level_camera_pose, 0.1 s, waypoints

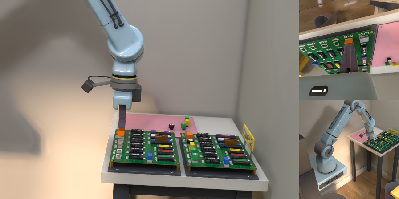R -46 363 1184, 0 100 0, -1 0 100, 0. Camera 416, 2 24 97, 100 -6 0
R489591546500600500499500600000

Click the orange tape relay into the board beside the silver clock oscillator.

R489593546500600500499500600000
